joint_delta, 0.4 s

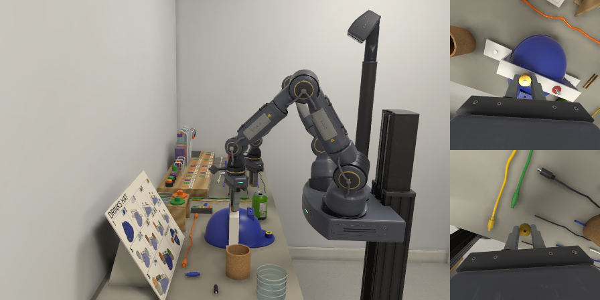R joints 33 29 8 114 -41 34 -23, 377 -366 69, 1 0 -100, 50 -86 0, 25. L joints -20 35 -14 104 -17 46 40, 459 158 145, 1 1 -100, 34 -94 0, 24. Torso joints 531. Base. Camera 438 1487 648, 4 -98 -22, -100 -5 2

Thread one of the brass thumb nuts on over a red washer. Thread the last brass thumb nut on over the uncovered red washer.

R500500500500500500500476 L592497624494409530064476 B500500500
